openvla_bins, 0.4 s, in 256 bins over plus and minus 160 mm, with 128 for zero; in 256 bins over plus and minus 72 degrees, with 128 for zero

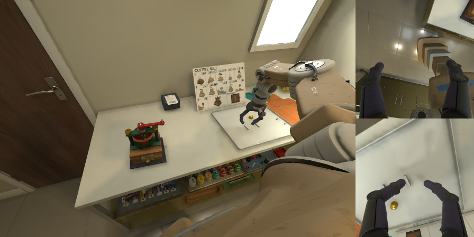R 410 22 743, 0 74 67, -99 -11 11, 37, tips 0 -28 146, 0 27 147. L -415 122 87, 0 75 67, 81 -39 44, 126, tips 0 75 146, 0 -74 147. Base. Head -36 42. Camera 588, 0 -74 -67

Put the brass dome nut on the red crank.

129 128 129 128 128 128 76 128 128 128 128 128 128 129 127 128 128 128 128 255 128 128 128 128 128 128 98 64 136 128 128
